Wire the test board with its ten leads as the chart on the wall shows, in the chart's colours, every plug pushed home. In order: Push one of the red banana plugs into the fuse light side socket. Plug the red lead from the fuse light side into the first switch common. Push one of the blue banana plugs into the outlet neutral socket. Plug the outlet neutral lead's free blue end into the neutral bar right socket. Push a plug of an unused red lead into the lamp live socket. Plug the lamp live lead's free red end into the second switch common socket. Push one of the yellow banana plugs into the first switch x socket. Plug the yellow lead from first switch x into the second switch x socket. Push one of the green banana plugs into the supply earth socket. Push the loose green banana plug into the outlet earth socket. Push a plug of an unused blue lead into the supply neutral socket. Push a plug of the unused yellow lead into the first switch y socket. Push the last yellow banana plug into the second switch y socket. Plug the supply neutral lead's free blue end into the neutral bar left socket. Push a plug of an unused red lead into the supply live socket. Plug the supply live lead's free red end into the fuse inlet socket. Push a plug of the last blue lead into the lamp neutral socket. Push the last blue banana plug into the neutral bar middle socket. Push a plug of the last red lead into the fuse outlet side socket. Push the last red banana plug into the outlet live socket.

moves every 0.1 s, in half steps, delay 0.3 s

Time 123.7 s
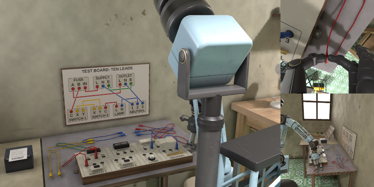C516 R577662571505600506569493572004t500484658i530595677m500512660r470594676e553537469

R488416511503502503500t500506497m500492496r500501500
R477424522507506507500t500507496m500491495
R461442540512510513500m500489494
R446462554519514517500t500508495m500488493
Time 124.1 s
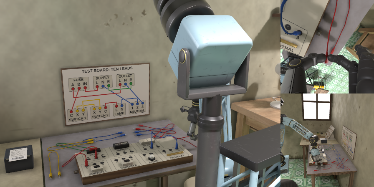C516 R576648572505600506569492572004t500484658i530595677m500512660r470594676e558535463

R438482562525518520500m500489494r500499500
R435492565529522522500m500488493
R433498566533522523500t500509494m500487492
R432502568536522524500
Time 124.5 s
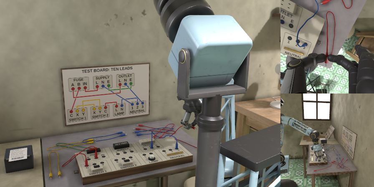C516 R566637582495598519576491564004t500484658i530595677m500512660r470595676e561534459

R433502566538522522500
R433502566538522519500
R433508563535520516500
R436518561531518512500
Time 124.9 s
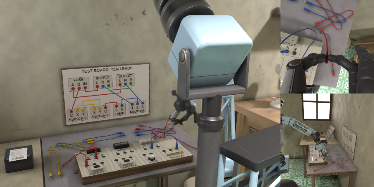C516 R553636596486590541586491550004t500484658i530595677m500512660r470594676e560534460

R449530551522512509500e457508527
R462538536517508506500e461510529
R483544519
R496548507
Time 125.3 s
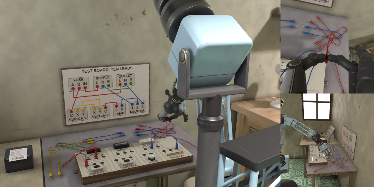C516 R541638608485580558592490538004t500484658i530595677m500512660r470594676e556535462

R501550501503502500500
R501548499t500507496i500499500m500491495
R501540499t500504497m500494497
R504532499
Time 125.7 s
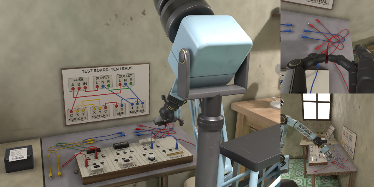C516 R538647612485577563593490535004t500484658i530595677m500512660r470594676e550537468

R501520499
hold
hold
hold
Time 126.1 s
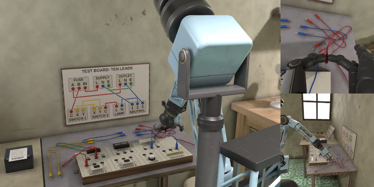C516 R538655612486576563593489534004t500484658i530593677m500512660r470594676e550538472

R503506494501498501500t500504498i500501499m500496498r500501500
R504510490503498503500t500503498i500504498m500497499r500503499
R507514487504500502500i500507497r500506497
R506514486504500502500i500508496m500498499r500507496
R505512485i500508496r500508495
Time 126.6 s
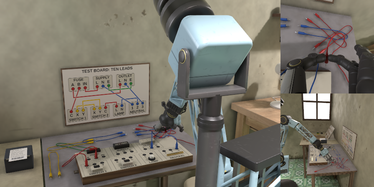C516 R538655611485576564593489535004t500484658i530594677m500512660r470594676e551538472

R507508485t500502498i500508496r500508496
R499502490494498500500i500506496r500507497
R499498496489500497500i500504497r500505498
R499496499487500495500i500503498r500502499
